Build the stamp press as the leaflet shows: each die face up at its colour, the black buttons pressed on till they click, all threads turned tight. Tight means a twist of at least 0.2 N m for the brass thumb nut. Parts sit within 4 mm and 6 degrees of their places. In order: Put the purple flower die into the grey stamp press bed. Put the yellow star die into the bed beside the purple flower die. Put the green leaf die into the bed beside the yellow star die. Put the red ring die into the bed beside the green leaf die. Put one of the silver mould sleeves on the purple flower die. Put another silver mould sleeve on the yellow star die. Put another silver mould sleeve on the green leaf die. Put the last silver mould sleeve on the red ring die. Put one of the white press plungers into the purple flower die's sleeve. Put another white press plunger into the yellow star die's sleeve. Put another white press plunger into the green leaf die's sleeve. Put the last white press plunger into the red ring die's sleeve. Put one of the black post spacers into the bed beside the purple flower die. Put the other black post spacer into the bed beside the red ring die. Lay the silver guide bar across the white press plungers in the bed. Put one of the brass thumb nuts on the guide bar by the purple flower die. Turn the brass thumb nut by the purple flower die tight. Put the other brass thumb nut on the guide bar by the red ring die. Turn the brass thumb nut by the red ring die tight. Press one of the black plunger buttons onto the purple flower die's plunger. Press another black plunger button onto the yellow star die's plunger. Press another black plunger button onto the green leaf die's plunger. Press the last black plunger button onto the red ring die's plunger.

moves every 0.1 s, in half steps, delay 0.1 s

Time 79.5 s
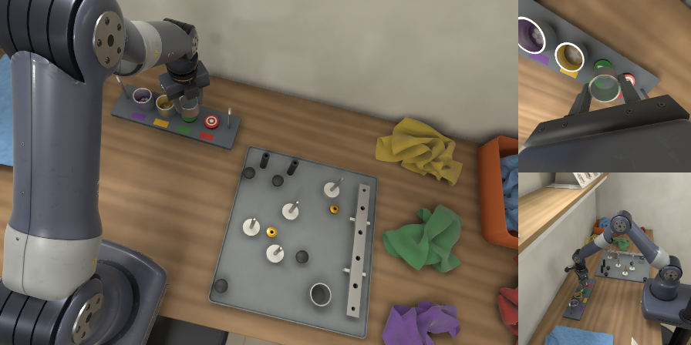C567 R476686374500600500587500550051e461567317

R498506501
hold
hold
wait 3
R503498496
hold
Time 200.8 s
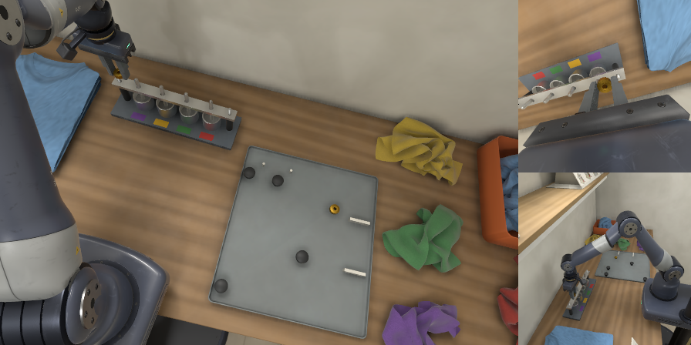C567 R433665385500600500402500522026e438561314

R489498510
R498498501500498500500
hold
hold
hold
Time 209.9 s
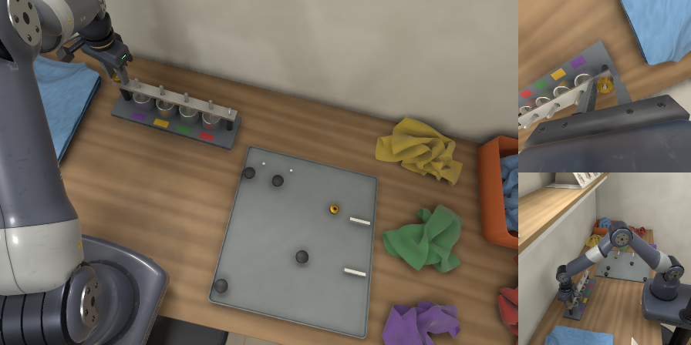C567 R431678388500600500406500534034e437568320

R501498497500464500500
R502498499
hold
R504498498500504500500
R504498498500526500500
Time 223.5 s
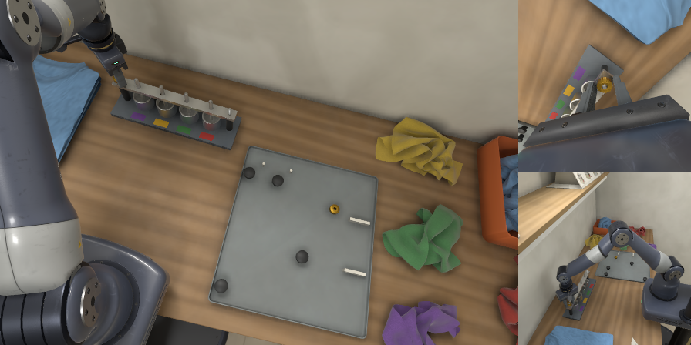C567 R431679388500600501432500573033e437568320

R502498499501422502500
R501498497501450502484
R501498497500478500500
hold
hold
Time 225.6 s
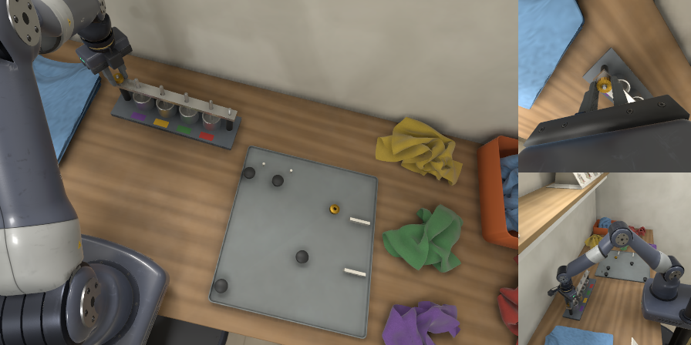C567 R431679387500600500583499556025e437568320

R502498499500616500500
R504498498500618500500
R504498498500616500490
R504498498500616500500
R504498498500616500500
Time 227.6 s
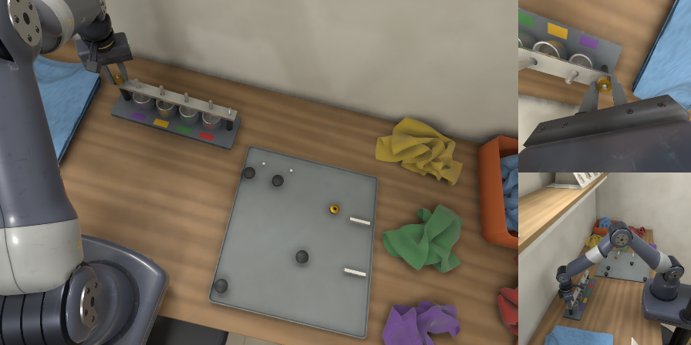C567 R431679388500600500406500467025e437569320

hold
hold
R502498499500496500500
R502498499500478500500
R501498497501452502500
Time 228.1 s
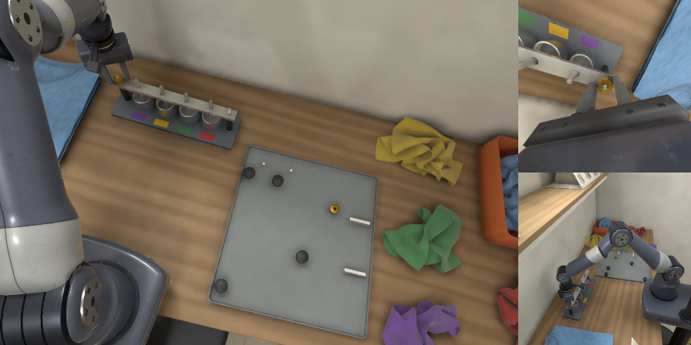C567 R431679388500600500407500463033e437569320

R501498497501424502500
R501498497500402500500
R501498497502392499500
R501498497502390499500
R501498497500390500500
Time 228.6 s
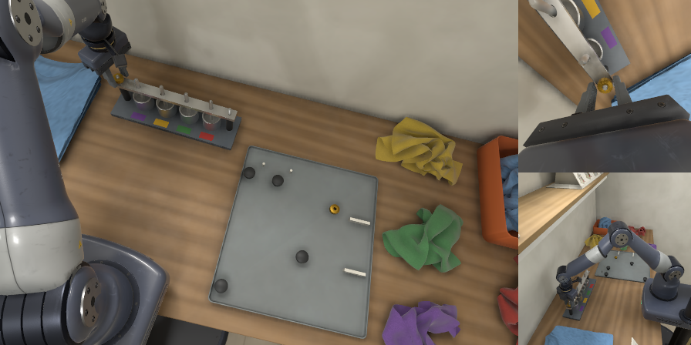C567 R431679388500600500465500406033e437568320

R501498497500390500500
R502498499500390500500
R501498497500390500500
R501498497500392500500
R501498497501390502500
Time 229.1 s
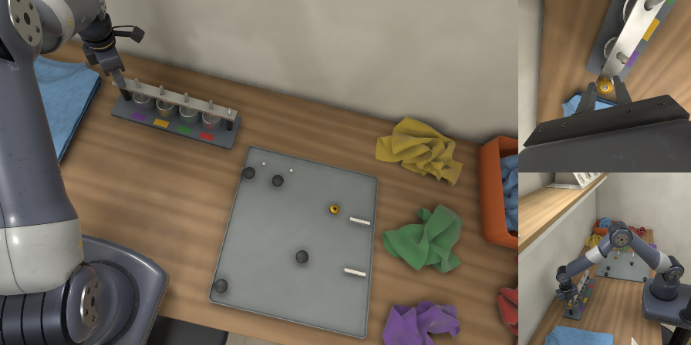C567 R431679388501600500555500416033e437569320

R501498497500390500500
R503498496500390500500
R501498497500392500500
R502498499500390500500
R502498499500388500500
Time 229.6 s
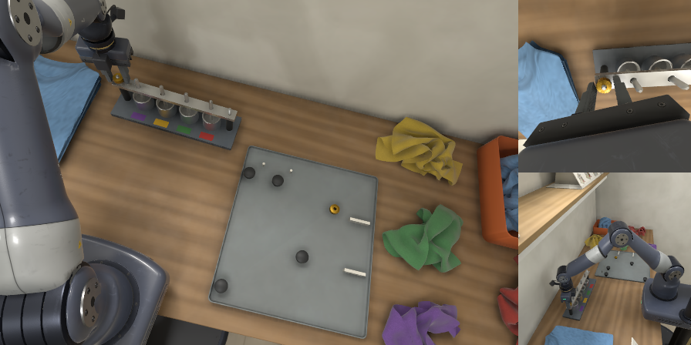C567 R431679388500600500599500515033e437569320

R501498497500390500500
R501498497503390501500
R501498497503394501500
R503498496500412500500
R501498497500438500484
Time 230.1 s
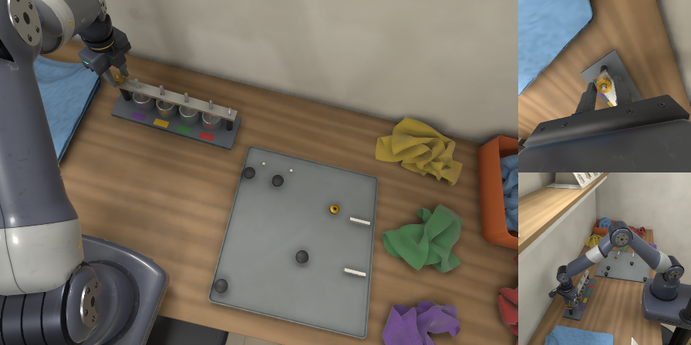C567 R431679388500600501539499592033e437568320

R501498497500466500500
hold
hold
R502498499500504500500
R502498499500524500500
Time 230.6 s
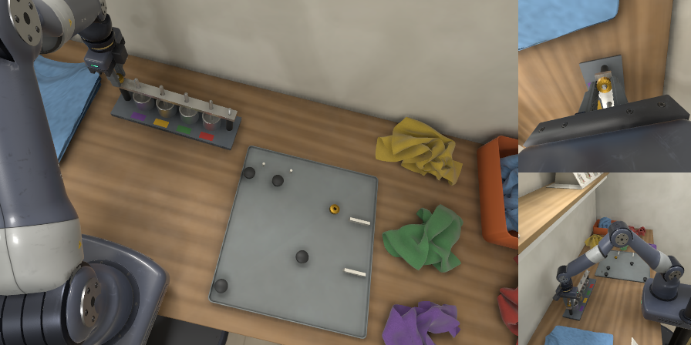C567 R431679387500600500518500598026e437568320

R502498499500548500500
R502498499500574500500
R502498499500594500500
R502498499500606500500
R502498499500606500500
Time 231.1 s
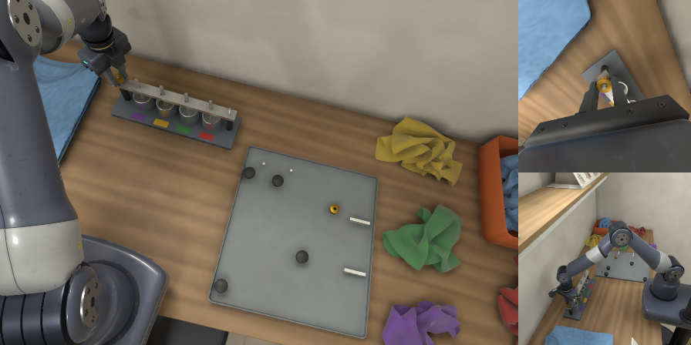C567 R431679387500600500573500569025e437568320

R502498499500606500500
R502498499500608500500
R502498499500606500500
R504498498498608501500
R504498498498608501500
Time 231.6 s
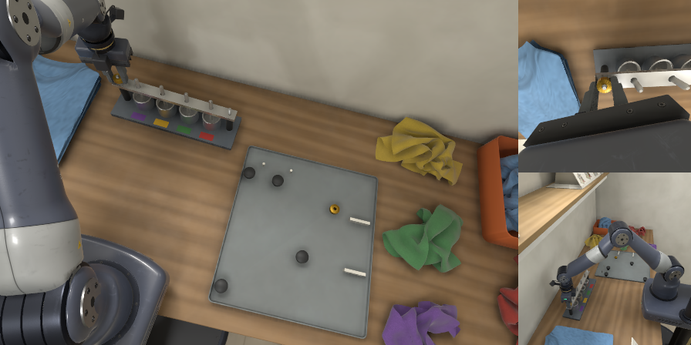C567 R431679387500600500597500475025e437568320

R504498498500606500500
R504498498500606500500
R504498498500608500500
R504498498500610500500
R504498498500610500500
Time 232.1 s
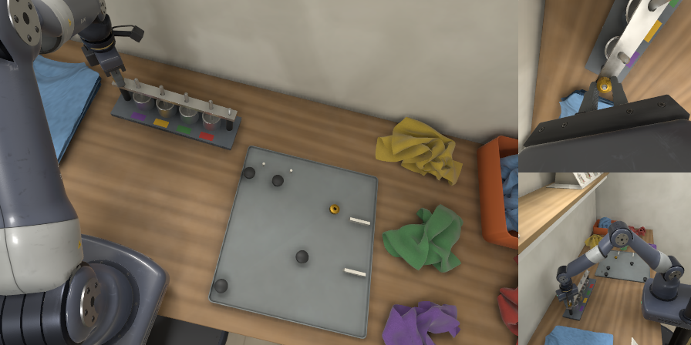C567 R431679388500600500532500405026e437568320

R503498496500608500500
R501498497500604500500
R502498499500586500500
R502498499500564500500
R502498499500534500500
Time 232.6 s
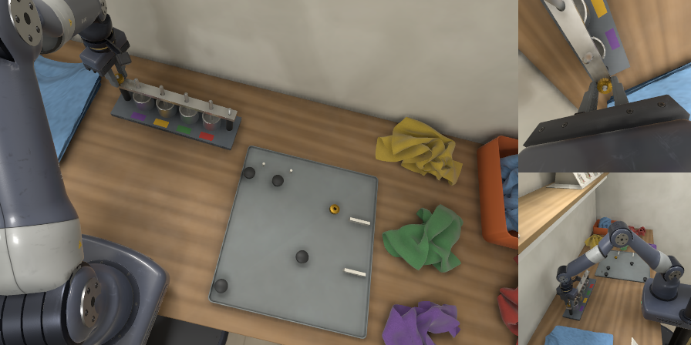C567 R431679387500600500446500416026e437569320

hold
hold
R500498500503504501510
hold
R501498497500500500500
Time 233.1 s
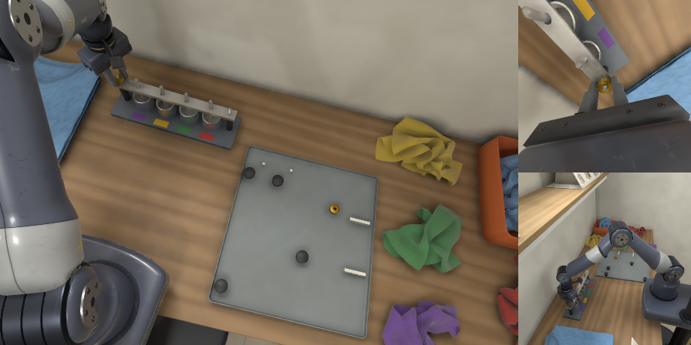C567 R431679388500600501438500422035e437568320

hold
R501496497
R501482497
R504466495
R522446486500494500500
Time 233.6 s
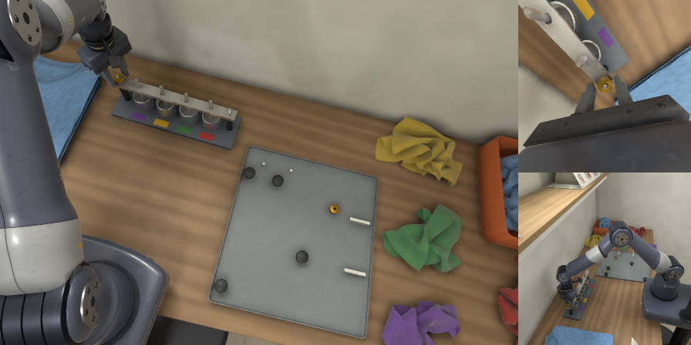C567 R431676388500600500438500422036e437567319

R543436474500484500500
R571454459500474500500
R593480445500466500500
R604494440500462500500
R603498438500462500507
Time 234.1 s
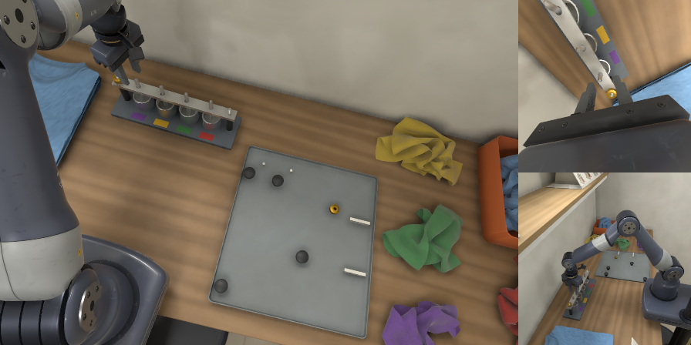C567 R446666379500600500454500411036e445557310

R606500439500462500500
R606498439500462500500
R604498440499462498500
R606498439501460497500
R606500439499460498500
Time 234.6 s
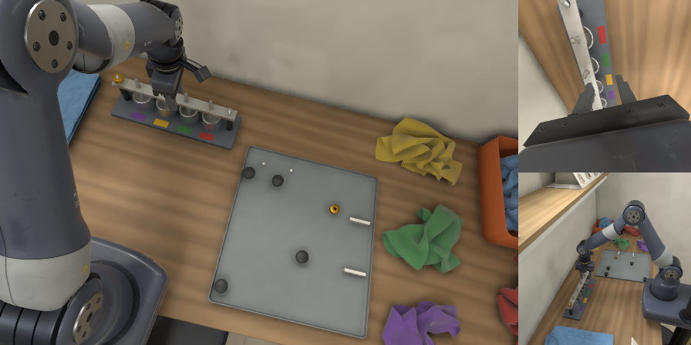C567 R478666362500600500492500400043e461551300

R606498439499460498500
R606500439500460500500
R605500437500462500500
R606500439499462498500
R604498440501460497500
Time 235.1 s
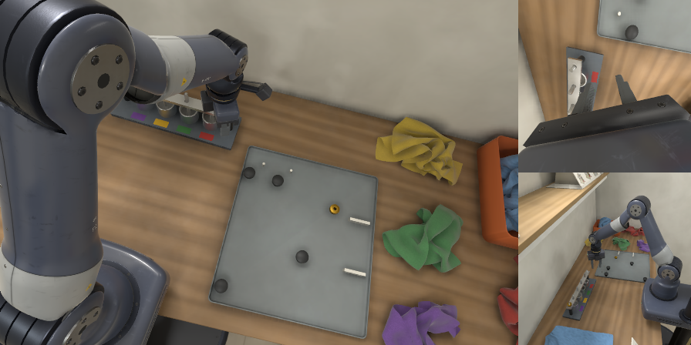C567 R507666345499600500529501404043e474550292

R606498439499460498500
R608498438499460498500
R606500439500460500500
R608504438500460500500
R606520439499460498500
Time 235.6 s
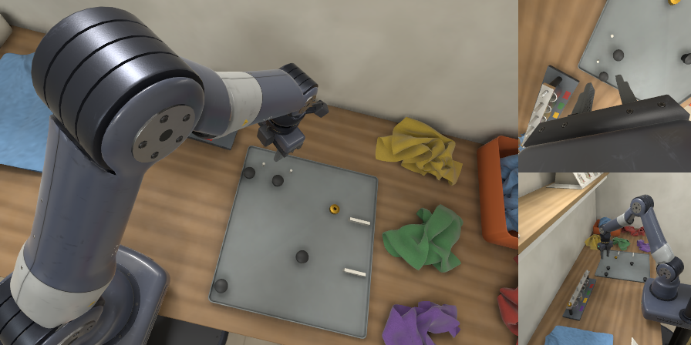C567 R533666330499600500560501420043e486553287

R602538441501462497500
R604558440501462497500
R604572440499460498500
R603578443499462498500
R593574448501466497500
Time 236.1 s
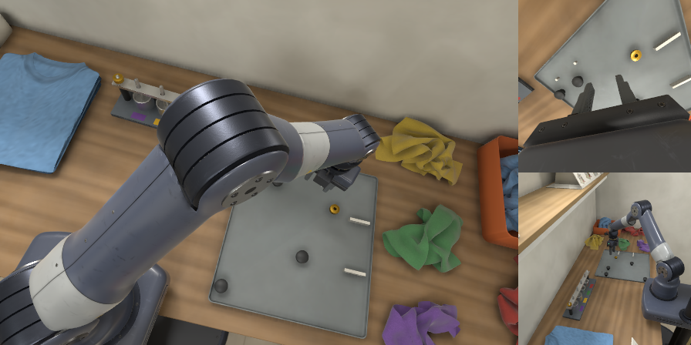C567 R566681312499600500587501450043e510571281

R564558463501474497500
R536542479499484498500
R514520493
hold
hold
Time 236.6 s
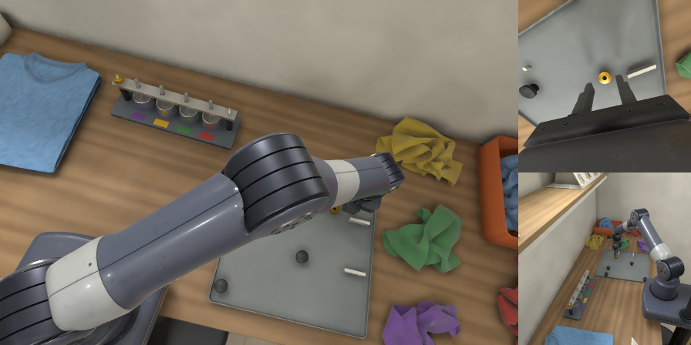C567 R579693305500600500594500465043e517581280

hold
hold
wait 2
R496498502
R495498503
hold
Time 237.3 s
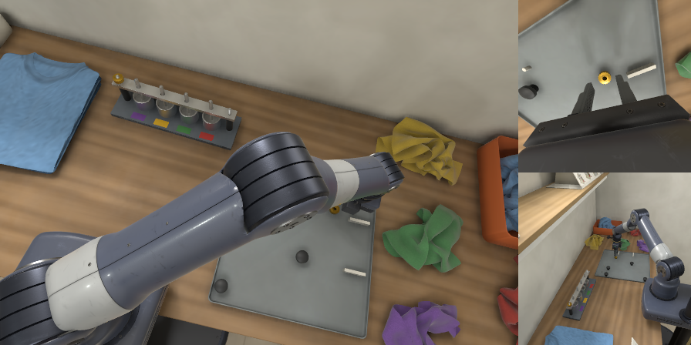C567 R578692306500600500594500465043e517581280

hold
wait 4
R499508498
R500518496
R500530496
R499536498
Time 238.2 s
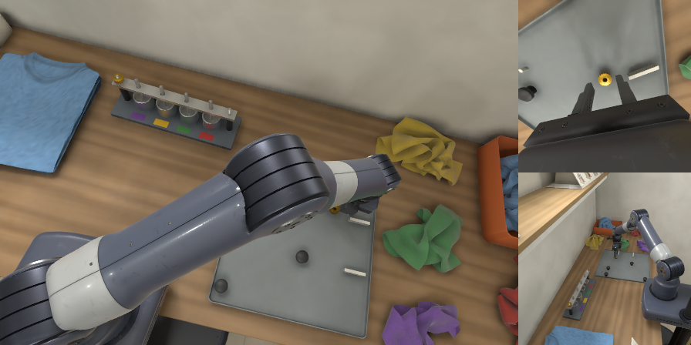C567 R578696305500600500594500465043e518583280

R499532498
R499520498
hold
R497500499
R498498501500500500479
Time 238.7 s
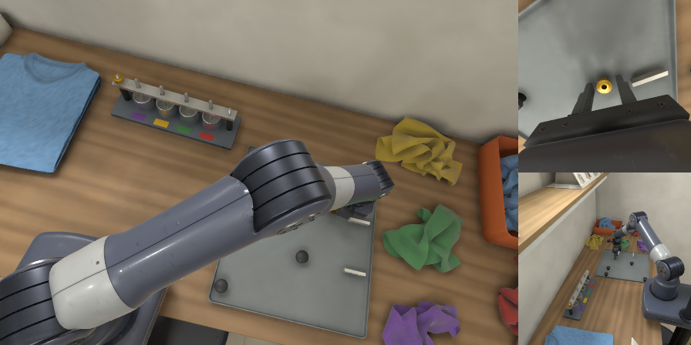C567 R578702305500600500594500465043e520586281

hold
hold
hold
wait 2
R499488498502500499493
R499474498502500499504
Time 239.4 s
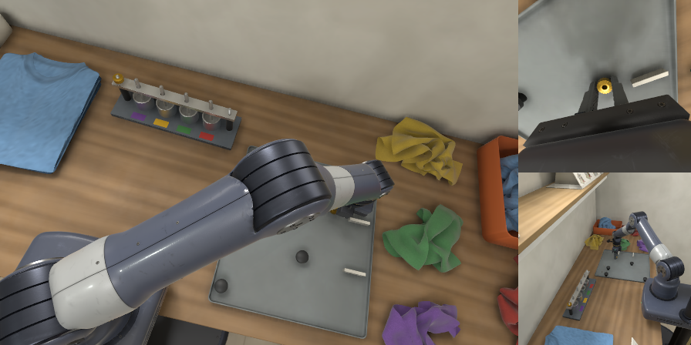C567 R578701305500600500594500465026e520586281

R499454498500500500500
R497440499
R497432499
R497432499
R495432503500496500500
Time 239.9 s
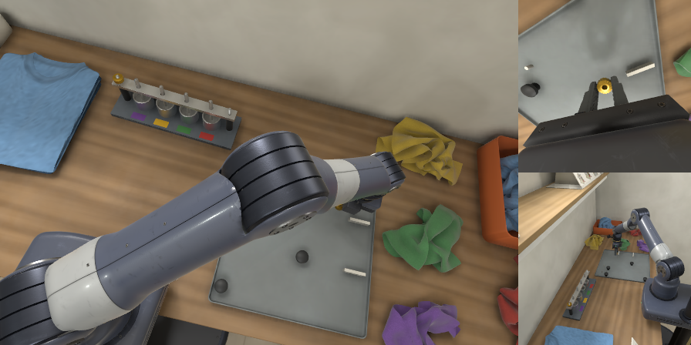C567 R578687305500600500594500465026e515576279

R485434510500486500500
R463434528500462500500
R441434548500438500500
R427442560500422500500
R421456565500414500500
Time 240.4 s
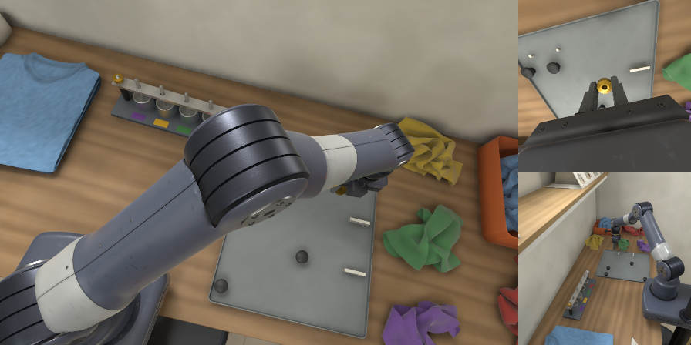C567 R569669313500600500600500500026e503564281

R417476567500412500500
R417492567500412500500
R420498568500412500500
R418498569500412500500
R419498566501412502500
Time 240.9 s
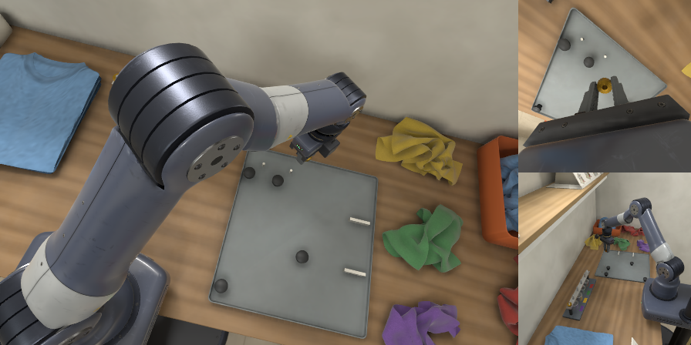C567 R546665332500600500566500575026e491558289

R419498566503412501500
R417500567502412499500
R418498569500412500500
R418498569500410500500
R421498565501412502500
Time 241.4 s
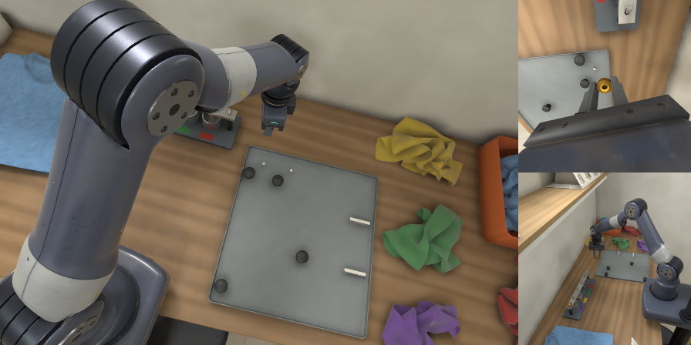C567 R524665351500600500487500599026e480557298

R423498564503414501500
R429498559502422499500
R449498540500446500500
R471498522501468502500
R490498507501486502500
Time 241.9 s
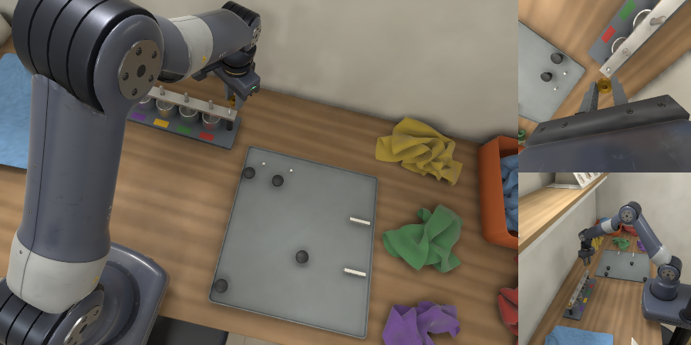C567 R507665365501600500430501572026e473558304

hold
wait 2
R499498498
hold
R500498496
hold
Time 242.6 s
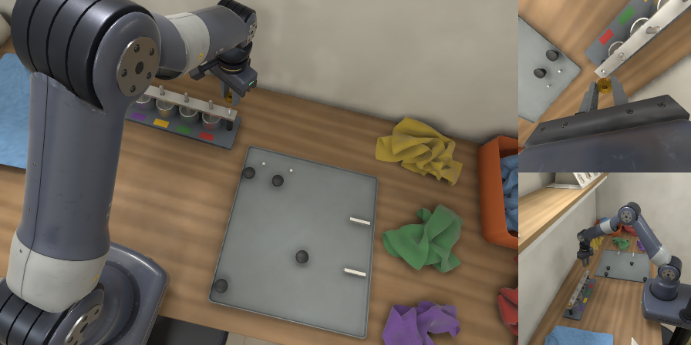C567 R506665366500600500426500567026e473558304

hold
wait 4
R499504498
R498512496
R498518496
R499520498
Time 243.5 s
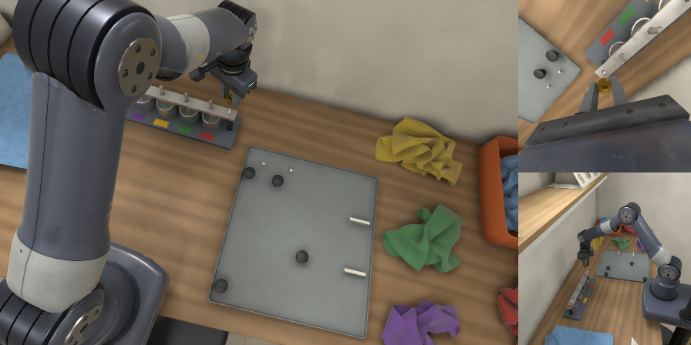C567 R505667366500600500426500567026e473559305

R499520498
R499520498
R501522497
R501522497
R499522498
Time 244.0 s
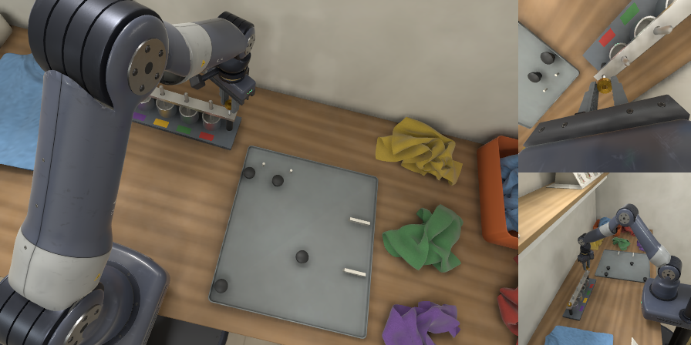C567 R505673366500600500426500567026e474561307

R499522498
R499516498
R501512497
hold
hold
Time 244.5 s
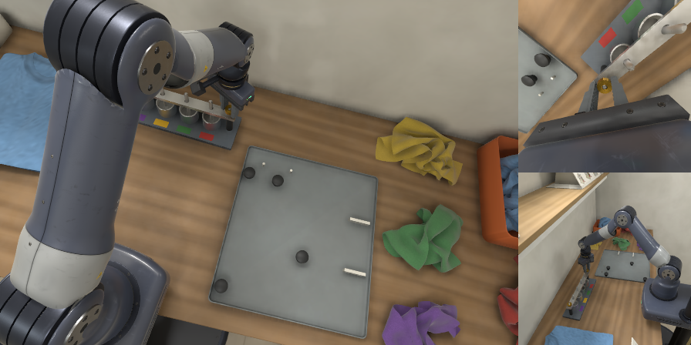C567 R505678366500600500426500567026e475564309

R502504499502524499500
R502504499502554499500
R502504499500584500500
R502504499500606500500
R502504499500614500500
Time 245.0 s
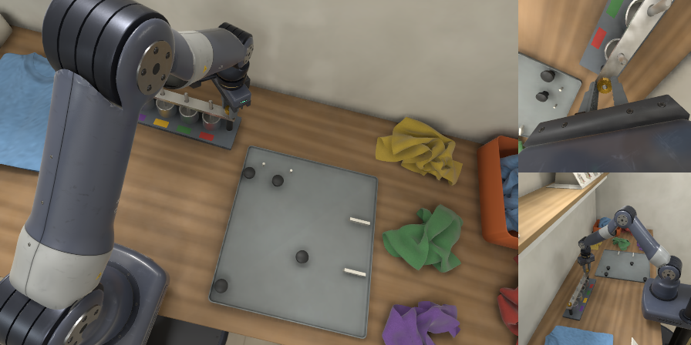C567 R505678366500600500456500590026e475564309

R502504499500618500500
R502504499500618500500
R502504499500616500500
R502504499501620502500
R502504499501618502500
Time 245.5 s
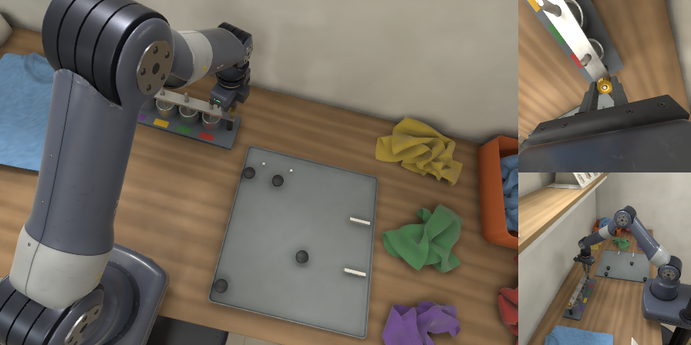C567 R505678366501600500568499574026e475564309

R502504499500618500500
R501504497498620501500
R501504497499620503500
R501504497501618502500
R501504497500620500500
